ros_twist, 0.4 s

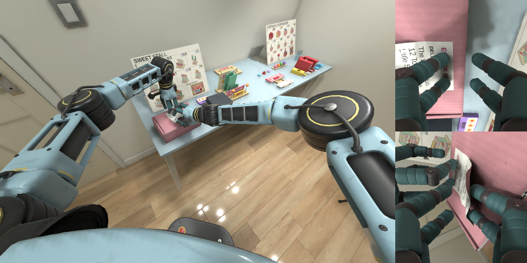R 562 201 858, 36 77 -53, -22 -48 -85, 20, tips 19 -18 131, 19 18 131, -19 18 132, -19 -18 131. L 624 271 842, 5 4 -100, 67 74 6, 25, tips 19 20 131, 19 -21 131, -19 -22 132, -19 20 131. Base. Head 12 51. Camera 127 17 1309, 61 13 -78, 21 -98 0

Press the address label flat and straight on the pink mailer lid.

right_twist: {linear: {x: -0.015, y: -0.017, z: 0.000}, angular: {x: 0.01, y: -0.01, z: -0.12}}
right_gripper: {position: 0.020}
right_thumb: {thumb_x: 0.000, thumb_y: 0.000, thumb_z: 0.000}
right_index: {index_x: 0.000, index_y: 0.000, index_z: 0.000}
right_middle: {middle_x: 0.000, middle_y: 0.003, middle_z: 0.001}
right_ring: {ring_x: 0.000, ring_y: 0.000, ring_z: 0.000}
left_twist: {linear: {x: -0.001, y: -0.001, z: 0.001}, angular: {x: 0.00, y: 0.00, z: 0.00}}
left_gripper: {position: 0.031}
left_thumb: {thumb_x: 0.000, thumb_y: 0.000, thumb_z: 0.000}
left_index: {index_x: 0.000, index_y: 0.000, index_z: 0.000}
left_middle: {middle_x: 0.000, middle_y: 0.003, middle_z: 0.001}
left_ring: {ring_x: 0.000, ring_y: 0.000, ring_z: 0.000}
cmd_vel: {linear: {x: 0.000, y: 0.000}, angular: {z: 0.000}}
head: {pan: 0.00, tilt: 0.00}
